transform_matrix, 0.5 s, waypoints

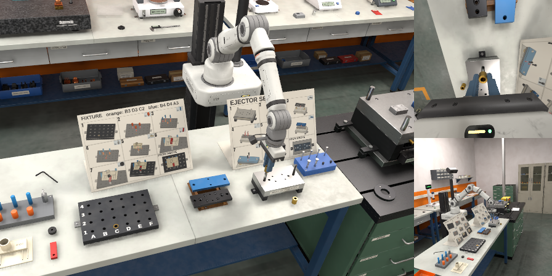R 693 -17 133, 0 0 -100, -100 -1 0, 18. Base. Camera 1645 -669 1150, -72 29 -63, 32 95 8
matrix: 0.015 -1.000 -0.001 0.693 -1.000 -0.015 -0.004 -0.017 0.004 0.001 -1.000 0.133; gripper: 0.018
base: 0.000 0.000 0.000

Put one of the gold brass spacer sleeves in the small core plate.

matrix: 0.015 -1.000 -0.001 0.693 -1.000 -0.015 -0.001 -0.016 0.001 0.001 -1.000 0.085; gripper: 0.000
base: 0.000 0.000 0.001
